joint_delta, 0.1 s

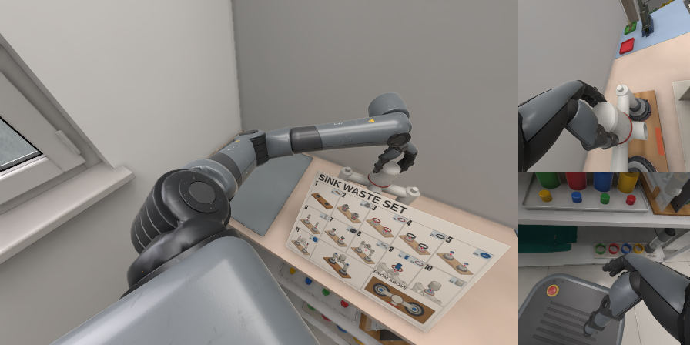R joints -14 13 -33 51 -148 15 -163, 189 -65 478, -37 37 -85, 90 -9 -43, 96, tips 17 -13 122, 29 106 123, 6 107 125, -18 107 121. L joints 53 48 -39 95 59 -70 17, 678 143 1070, 1 1 -100, -87 50 -1, 60, tips 18 -9 124, 27 -85 125, 6 -86 125, -14 -43 57. Torso joints 710. Base. Head 54 46. Camera 95 64 1466, 41 56 -72, 81 -59 0

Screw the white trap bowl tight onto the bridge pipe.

R500499502500498502501500t500500500i500500500m500500500r500500500 L505497507469563509396485t500462492i499519498m500521495r500500500 B500500500 E499500
